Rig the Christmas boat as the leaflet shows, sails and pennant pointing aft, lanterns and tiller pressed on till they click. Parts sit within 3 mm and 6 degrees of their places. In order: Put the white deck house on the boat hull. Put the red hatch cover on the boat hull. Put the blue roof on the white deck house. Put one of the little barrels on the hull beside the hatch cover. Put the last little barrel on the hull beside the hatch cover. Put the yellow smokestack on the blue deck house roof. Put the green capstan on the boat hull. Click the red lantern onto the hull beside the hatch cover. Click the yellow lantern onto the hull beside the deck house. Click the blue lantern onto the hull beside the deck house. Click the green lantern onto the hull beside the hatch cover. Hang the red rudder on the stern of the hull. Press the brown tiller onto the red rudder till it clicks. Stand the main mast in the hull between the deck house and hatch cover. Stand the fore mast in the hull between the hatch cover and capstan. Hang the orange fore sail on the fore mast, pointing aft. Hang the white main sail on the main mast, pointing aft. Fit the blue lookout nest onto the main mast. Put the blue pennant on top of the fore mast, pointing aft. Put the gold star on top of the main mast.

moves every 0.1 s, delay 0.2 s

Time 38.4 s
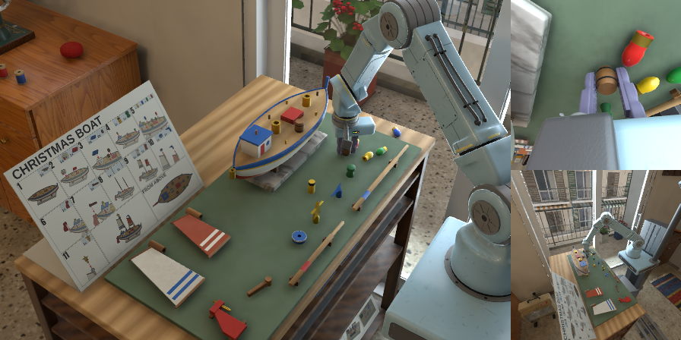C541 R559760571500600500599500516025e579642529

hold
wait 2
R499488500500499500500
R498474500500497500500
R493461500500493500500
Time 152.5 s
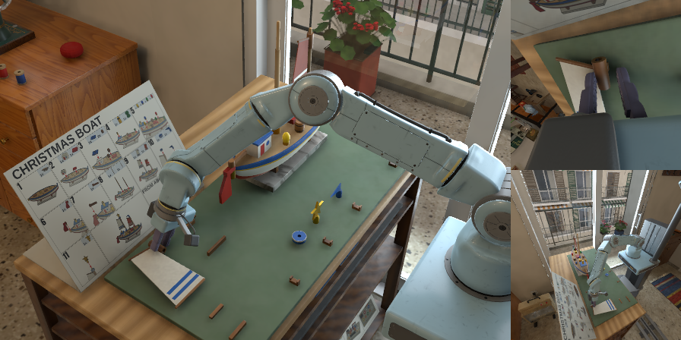C541 R446758482464591479554539575026e532665496

hold
hold
hold
R500500500
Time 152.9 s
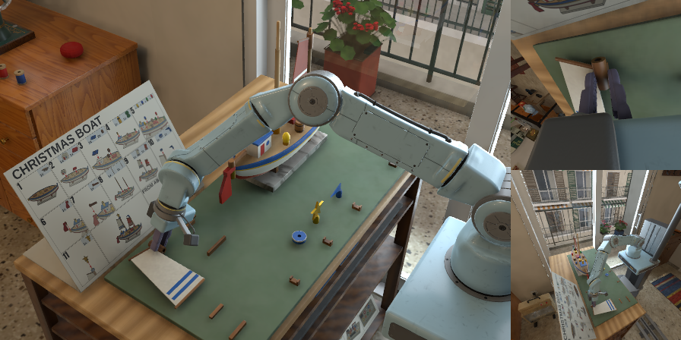C541 R446758482465591479554538575015e532666496

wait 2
R501487501501500501500
R504474502502500503500
R514466506505499505500
R526465511507499507500
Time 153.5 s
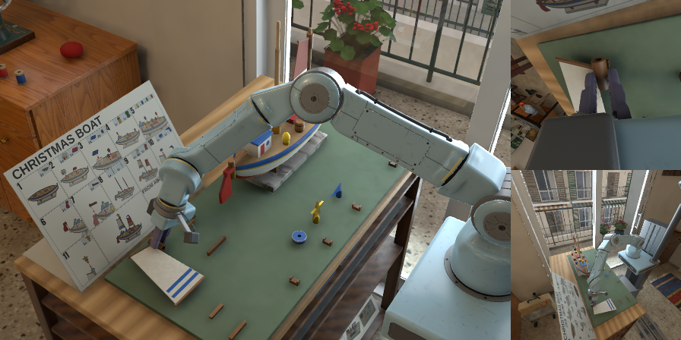C541 R446754482463591480554538575015e532664496

R538465515509499509500
R545468518510499510500
R545467521511499511500
R542466524512499513500
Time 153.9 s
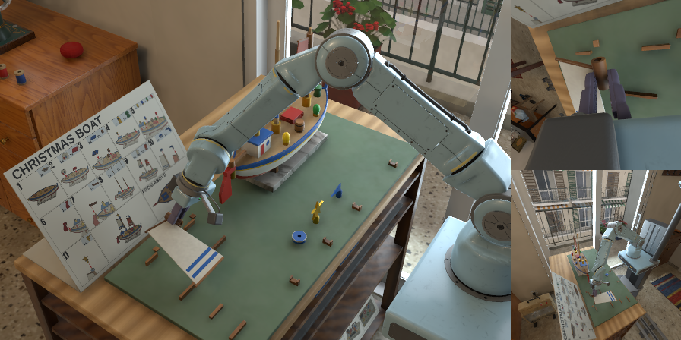C541 R459739487453588490548535580015e543644495

R538464526512499514500
R534463527512499514500
R532462529512500514500
R530461529512499515500
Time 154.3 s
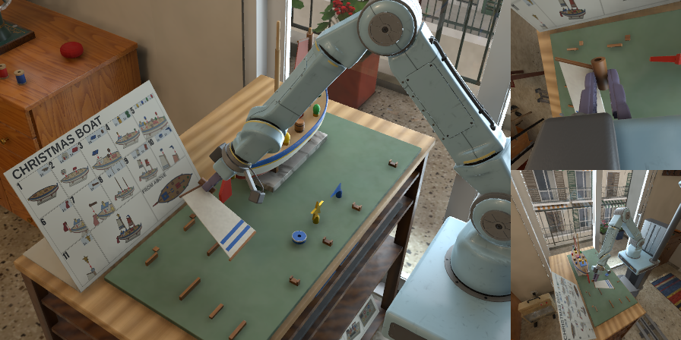C541 R477723498436577504540529587015e560623491

R528460530512499516500
R527459531511499516500
R526460531511499516500
R526459532511499516500e527488498
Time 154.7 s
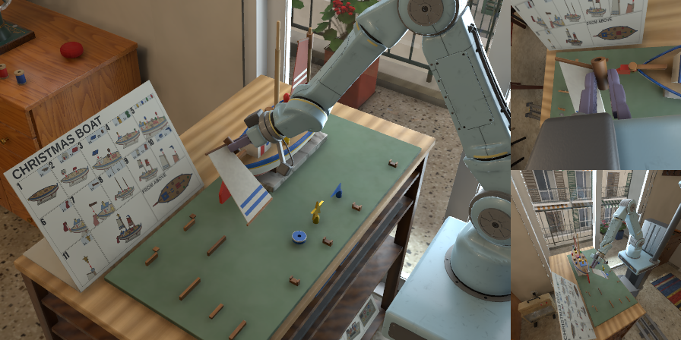C541 R490706512420558516533521592015e575612487

R525459531511499516500
R523458532510499517500
R522456535510499517500
R520456535509499516500
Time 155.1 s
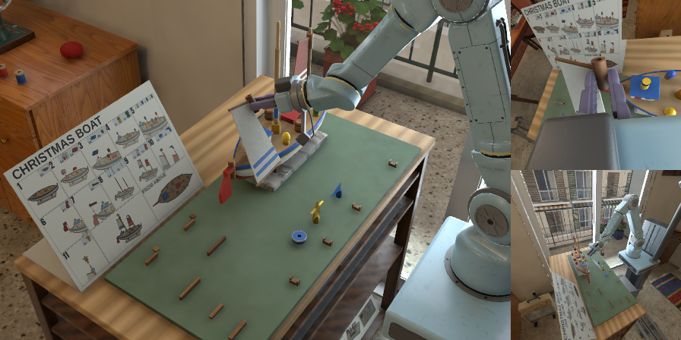C541 R501687525408533522528513595015e588606487

R517454537508499516500
R515454539508499516500
R512453540508499515500
R509455539507500514500
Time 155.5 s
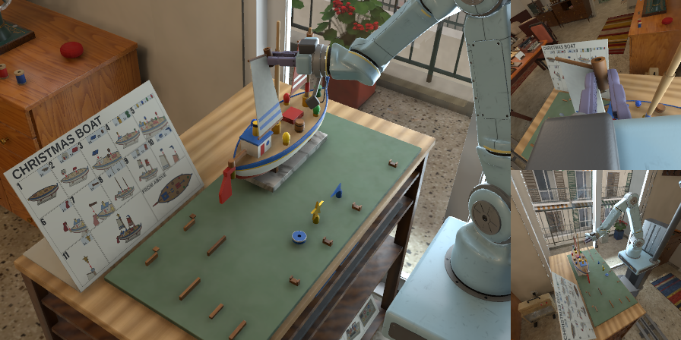C541 R510668541403507523524507597015e597604489

R507465534505500511500
R505478527503500508500
R503497516502500506500
R501512508501500504500
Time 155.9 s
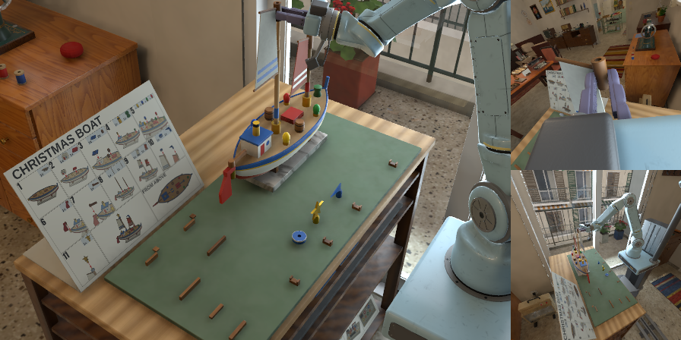C541 R513651557403488522522502597015e601606494

R500512503
hold
hold
hold
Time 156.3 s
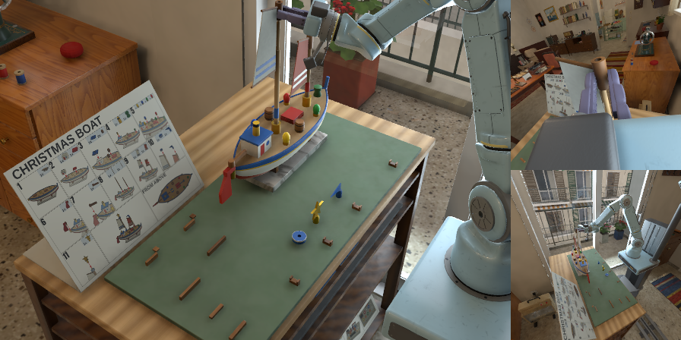C541 R514653560404483522522502598015e600608499

hold
R500500500
R500501500501500500500
R499503499501499501500
R499504499501499501500
R500505499
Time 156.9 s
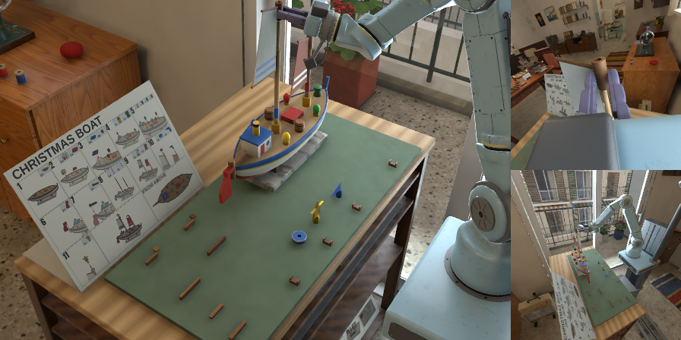C541 R514653560404483522522501598015e600608499

R500505499
R500505500
R500506500
R500505500
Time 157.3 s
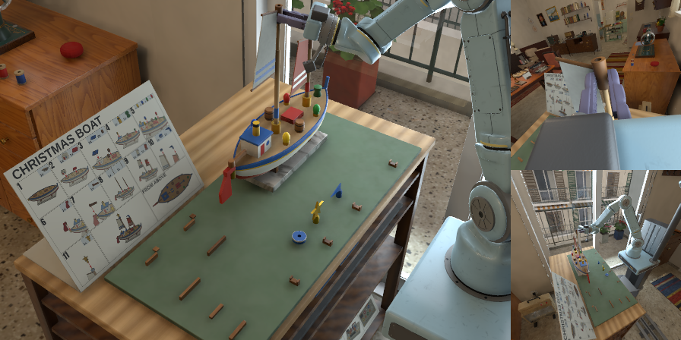C541 R514655559404482521521501598015e600609501

R500505500
R500505500
R500506500
R500505500
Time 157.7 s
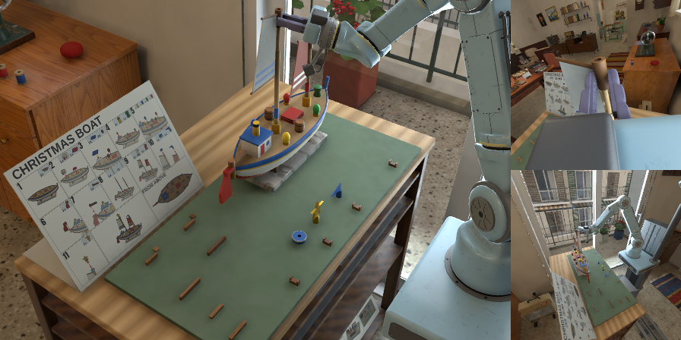C541 R514658559404482521521501598015e599610502

R500505500
R500505500
R500506500
R500505500
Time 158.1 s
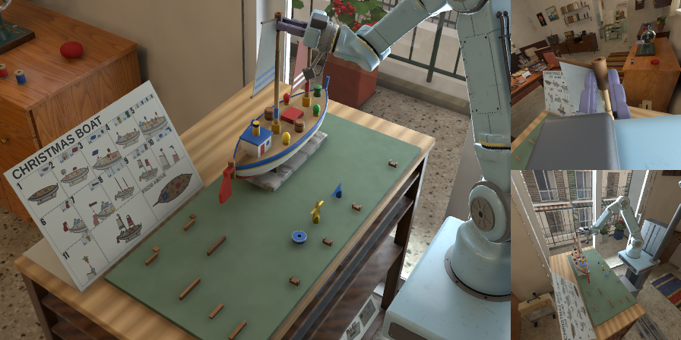C541 R514660559404482521521501598015e599611504

R500505500
R500505500
R500505500
R500506500
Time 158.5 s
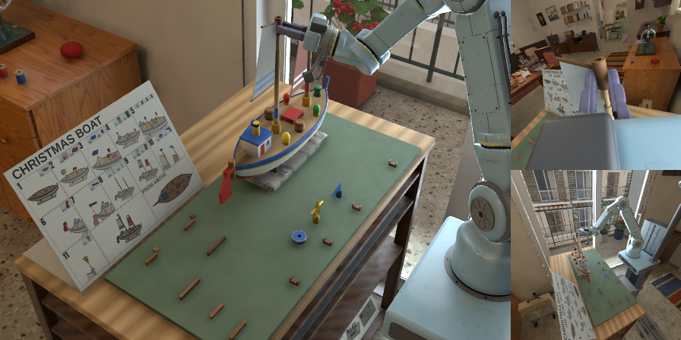C541 R514662559404482521521501598015e598612505

R500506500
R500505500
R500505500
R500505500
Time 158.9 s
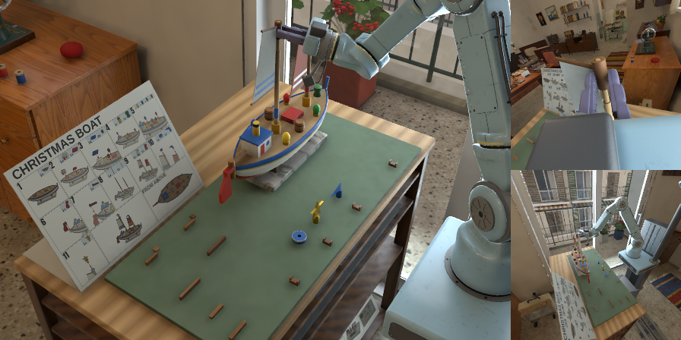C541 R514665559404482521521501598015e598613507

R500505500
R500505500
R500506500
R500506500
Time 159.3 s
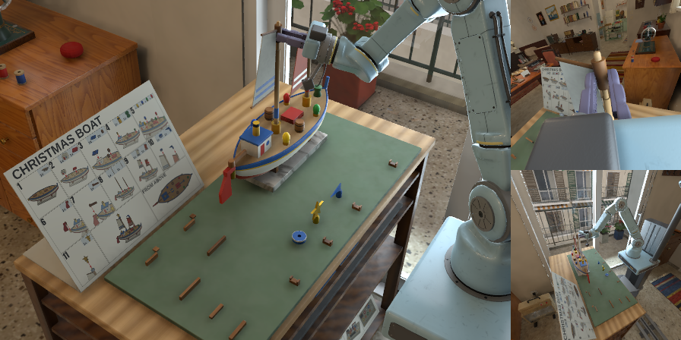C541 R514667559404482521521501598015e597614508

R500505500
R500505500
R499505500
R500505500
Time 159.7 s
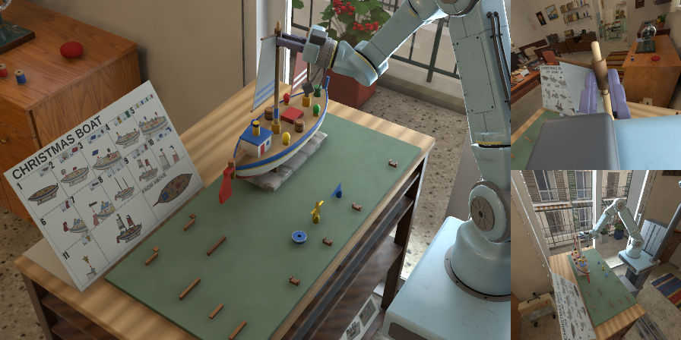C541 R514670559404482521521501598015e597615510

R500505500
R500505500
R500504500
R500500500
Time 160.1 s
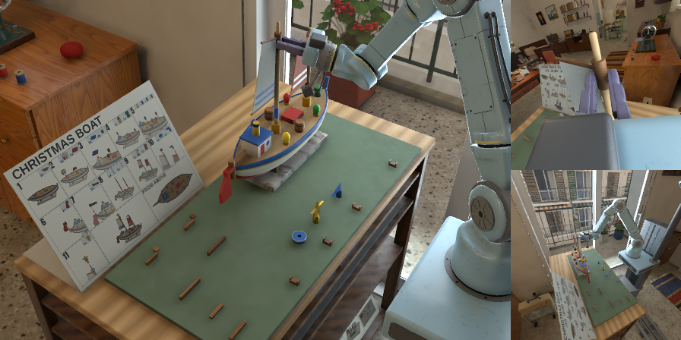C541 R514672559404482521521501598015e596617511

hold
hold
hold
hold
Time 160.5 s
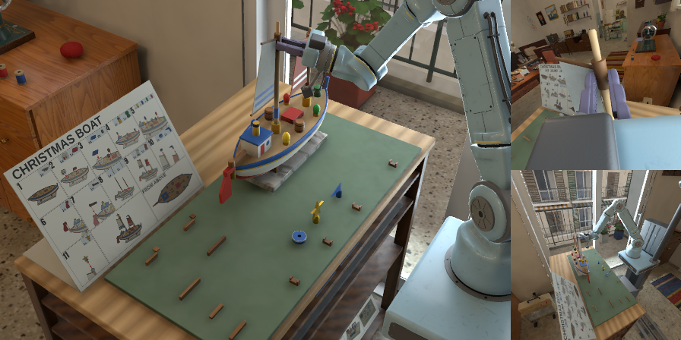C541 R514672559404482521521501598015e596617511

hold
R500500500500500500511
R499500500
R498500498
R501500496
R512501495
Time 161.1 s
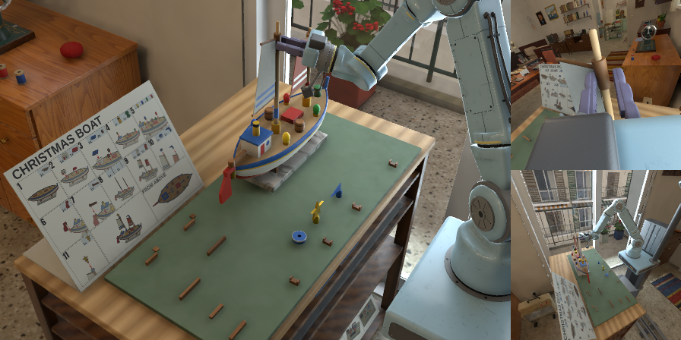C541 R514672559404482521521501598025e596617511

R523503493500501498500
R527509487498502493500
R524517479497502488500
R513527473496503484500
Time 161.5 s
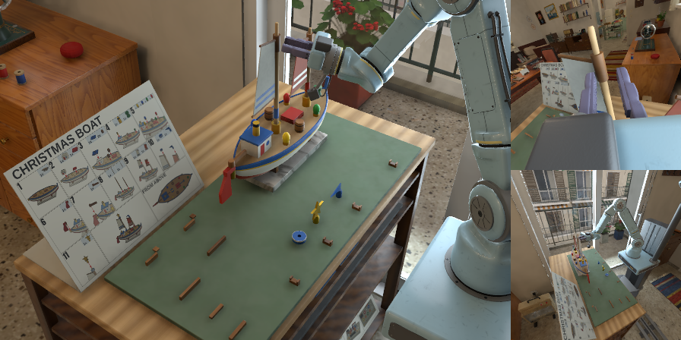C541 R519673557404483522522501598026e599615510

R502535469495504481514
R496539466494505478500
R497538466493505477500
R497537468492505477500
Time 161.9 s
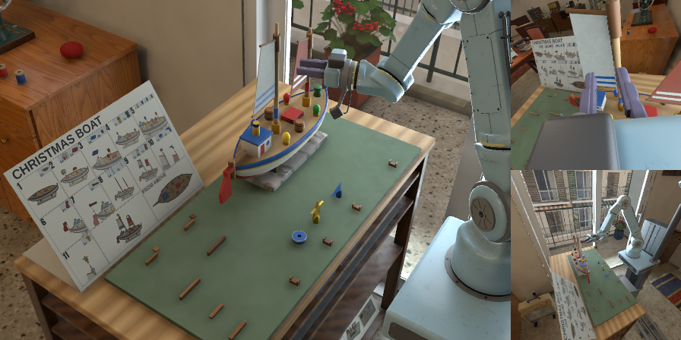C541 R525684546404506527527501596026e599609501

R497537468491506476500
R498535468491506476500
R499535468490505476500
R499536468489505476500
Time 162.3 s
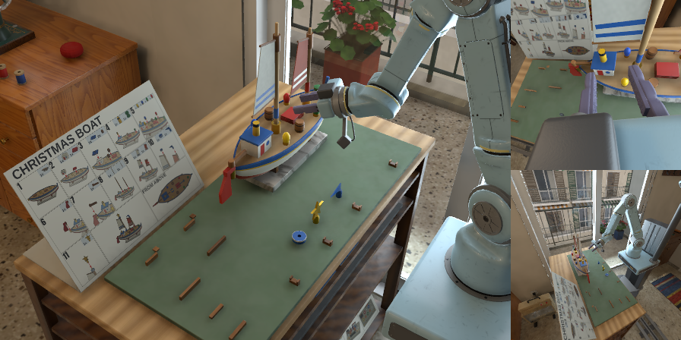C541 R524701531415542532535501594040e593606490

R499535468489506476500
R499534467489506476500
R499534466489505477500
R500535466488505478500
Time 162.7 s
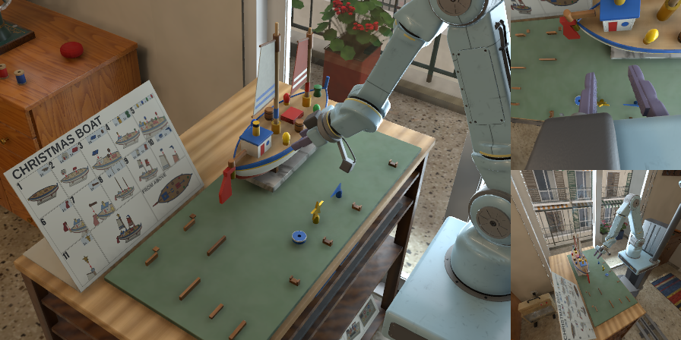C541 R524716518438573529543501590040e586606483

R500535466488505478500
R500535465488505479500
R499536464488505480500
R500536469489505483500
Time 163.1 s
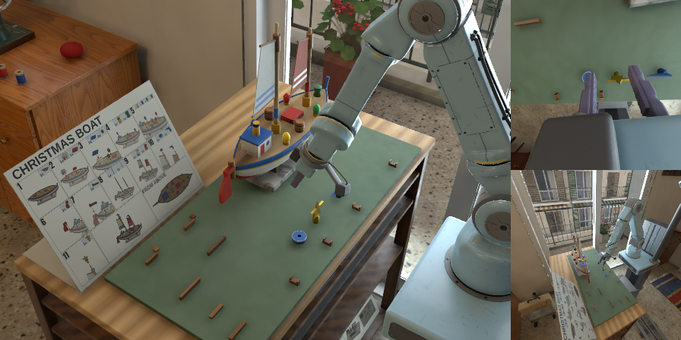C541 R524731503469593518550501586040e572610476

R500535477491504486500
R501531486494502491500
R501525494496501495500
R501514499498501497500
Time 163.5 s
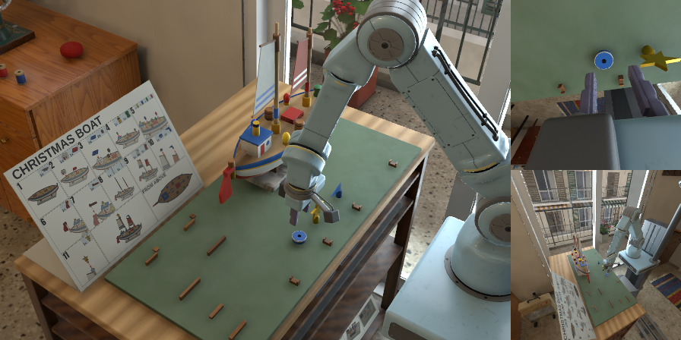C541 R524747489495600503556500583040e556621475

hold
hold
hold
R500505501500500501500
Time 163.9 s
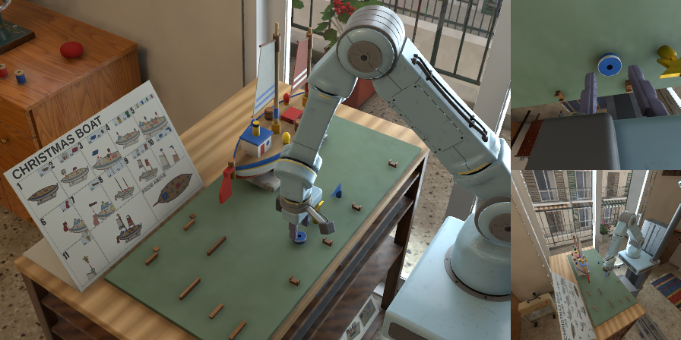C541 R524754488500600500558500582040e550626478

R501511501
R501513501
R500512501
R500510501
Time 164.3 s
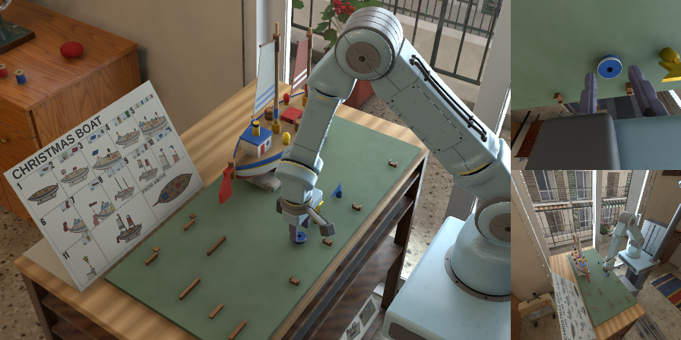C541 R524756488500600500558500582040e549628479

R501507501
R501503501
hold
hold
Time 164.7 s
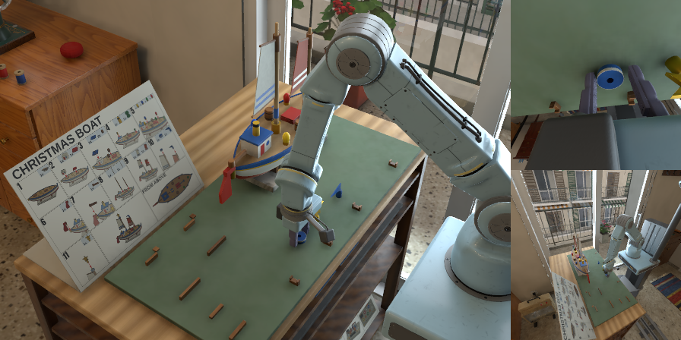C541 R524760488500600500558500582040e547631480

R500500500500500500480
hold
hold
hold
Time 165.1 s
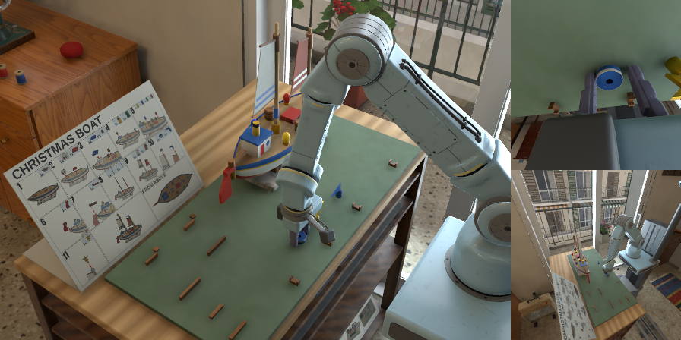C541 R524761488500600500558500582037e546631480

hold
hold
R500487501
R499472503500501500500
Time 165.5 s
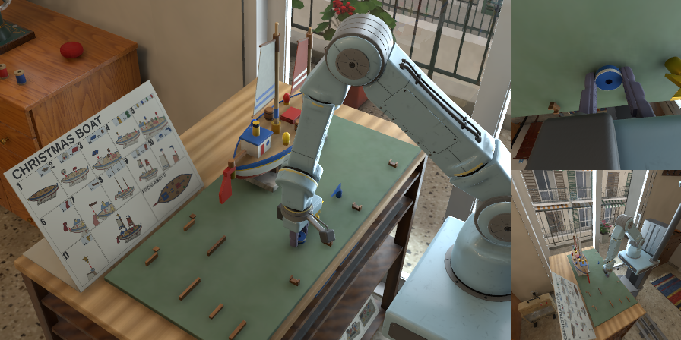C541 R524761488500600500558500582031e546631481

R497457511500502500500
R495450521500502499500
R494445530500503499500
R493446534501504500500
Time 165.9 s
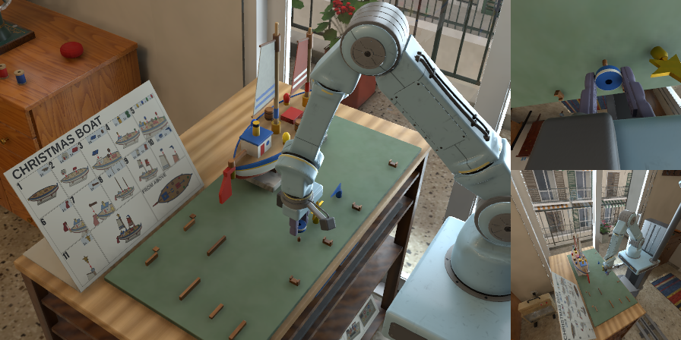C541 R524750491499600500559500581031e554623479

R492445537501504500500
R492445538501504500500
R492445537501504500500
R492446537501504500500
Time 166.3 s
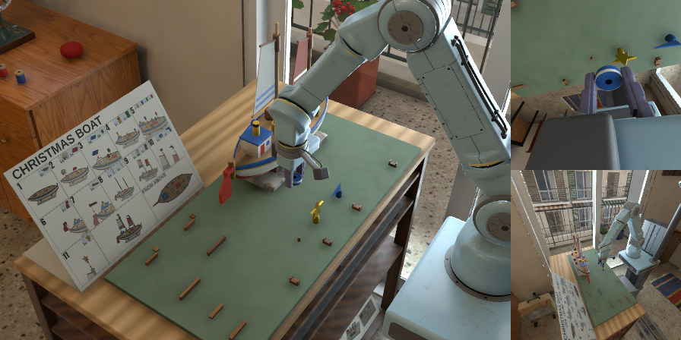C541 R521726505500600501563499578031e568613478

R492446537501505500500
R492446538501505500500
R492445538501505499500
R492446537501504499500
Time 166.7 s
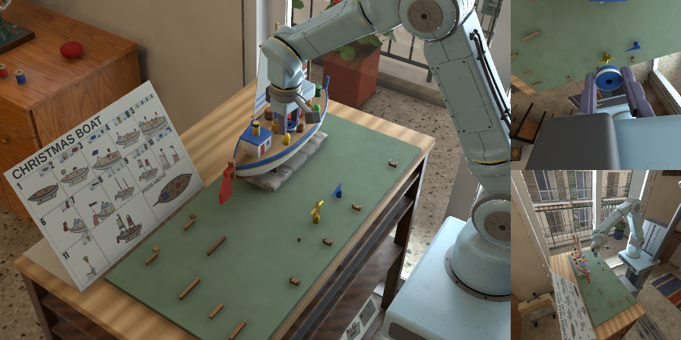C541 R517701521500600503568498573031e575609479

R492447537501504500500
R492446537501504500500
R493451534500504500500
R493458530500503500500
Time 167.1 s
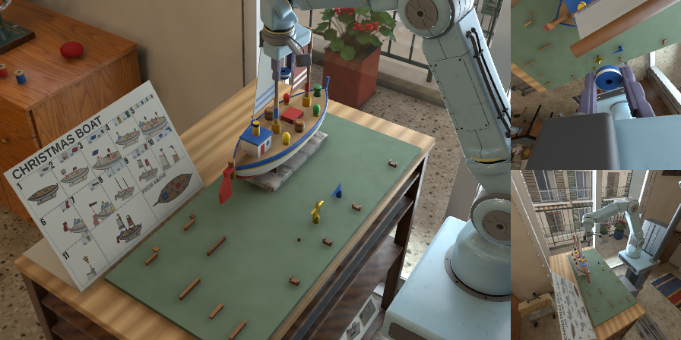C541 R514677537501600504573497569031e575611484

R494464527501502500500
R494473524
R495489518500501500500
R497507511
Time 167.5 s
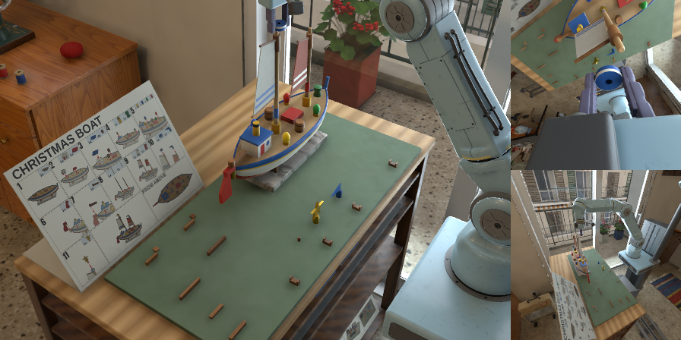C541 R511657551501600505576496565031e569618493

R498514504500501500500
R499509501
hold
hold
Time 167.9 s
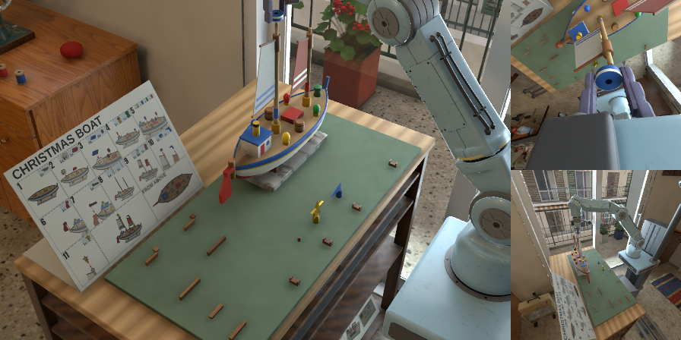C541 R510657556501600505577496564031e566622497

hold
R500501501
R500502502
R500504502
R500505501
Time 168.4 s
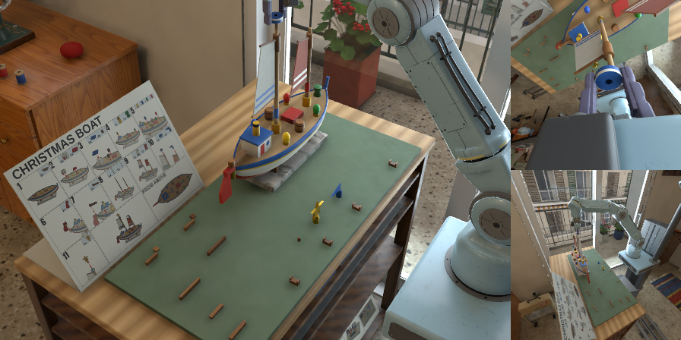C541 R510658556501600505577496564031e566622497

R501505500
R500506500
R499500500
hold
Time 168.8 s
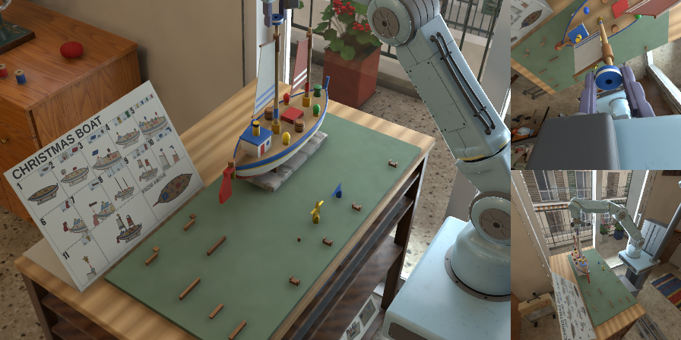C541 R510659556501600505577496564031e567622497

hold
R501500500
hold
hold
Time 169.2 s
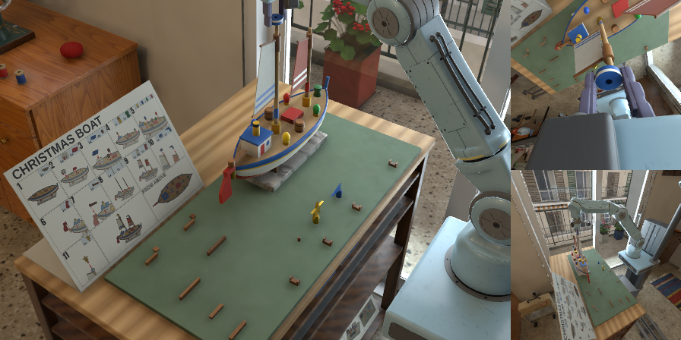C541 R510659556501600505577496564031e566622498

R500499500
R500498500
R500498500
R499498500501499501500
hold
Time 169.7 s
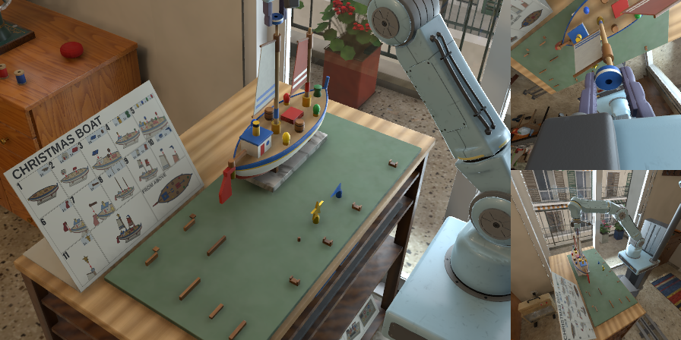C541 R510658556501600505577496564031e567622498

hold
hold
hold
R500500499500501500500
R500501500
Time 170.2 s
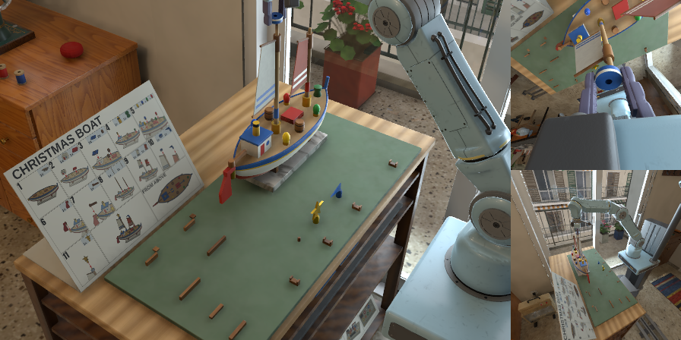C541 R509658556500600506576496564031e567622497

R501503500
R501505500
R500506500
R499500500
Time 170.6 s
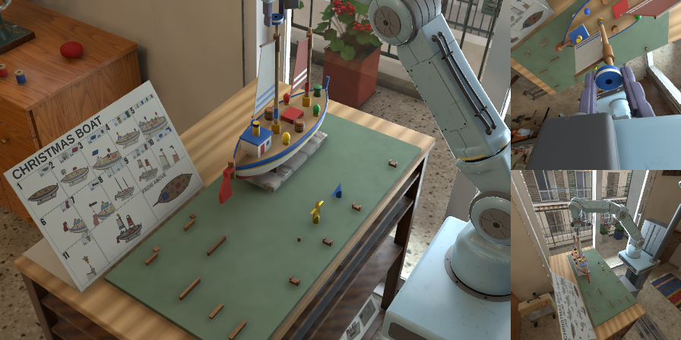C541 R510659556500600506577496564031e567621497

hold
hold
hold
hold
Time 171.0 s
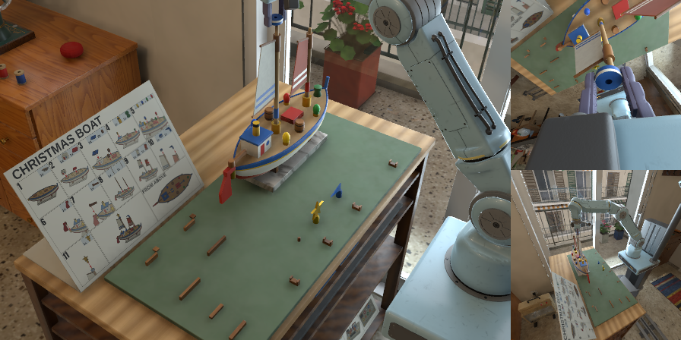C541 R510659556500600506577496564031e567621497

hold
R500499500
R500498500
R500498500
R500498500
hold
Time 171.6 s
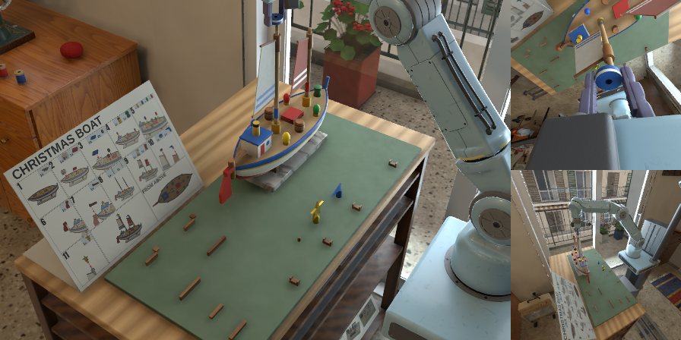C541 R510658556500600506577496564031e567621497

hold
hold
R500501500500499500500
hold
R500502499
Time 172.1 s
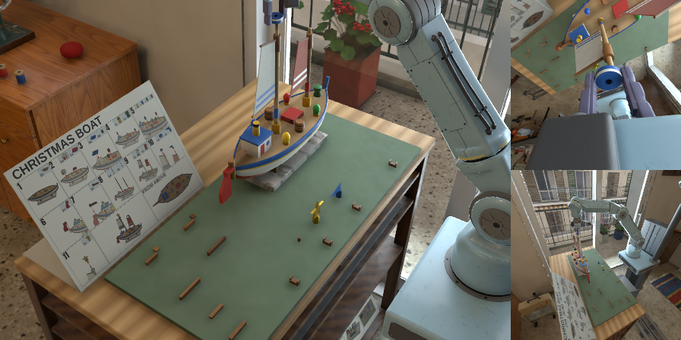C541 R510658556500600506577496564031e567621497

R500504499
R500506500
R500506501
R499500500
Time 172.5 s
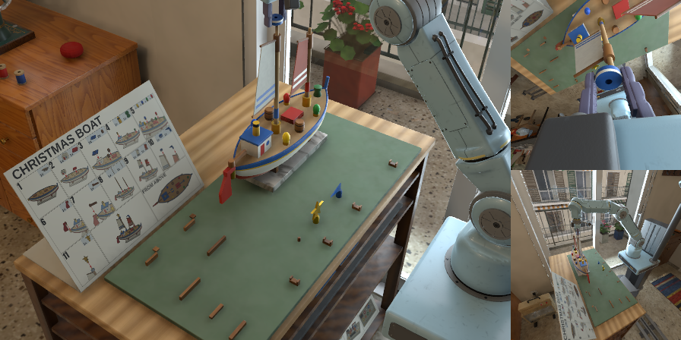C541 R510659556500600506576496564031e567621497

R499500500
R500500501500500500500
hold
hold
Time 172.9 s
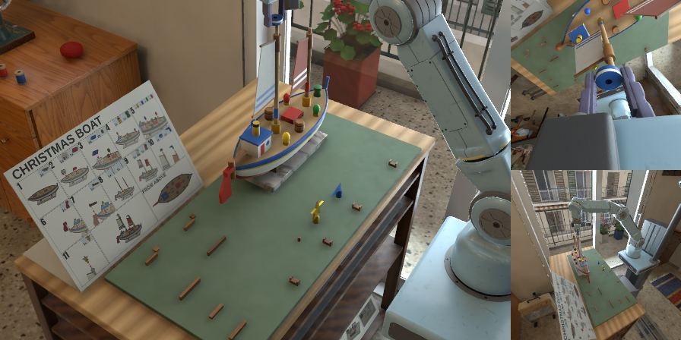C541 R509659556500600506576496564031e567621497

R499500500
hold
R500499500
R501498500
R500498500
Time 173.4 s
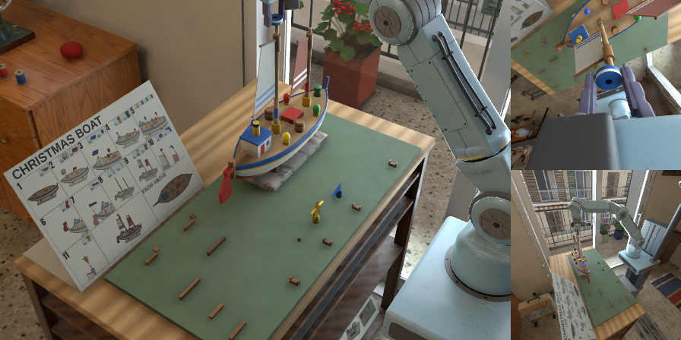C541 R509659556500600506576496564031e567621497

R500498500
hold
R500500500
hold
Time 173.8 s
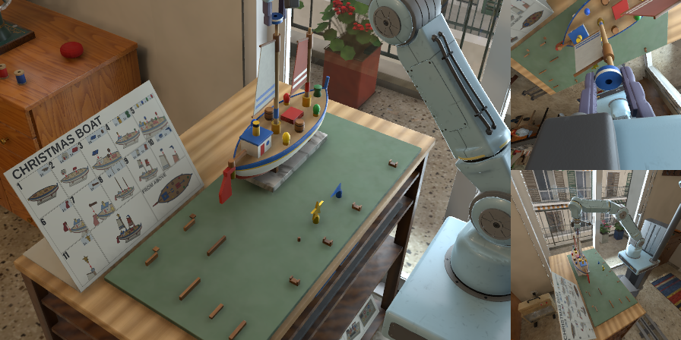C541 R509658556500600506576496564031e567621497

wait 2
R500501500
R500502501
R500503501
R500505500
R500506500
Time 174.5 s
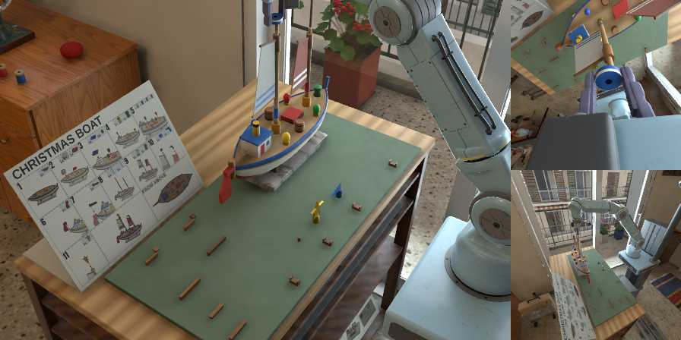C541 R509658556500600506576496564031e567621497

R500500500
hold
hold
hold
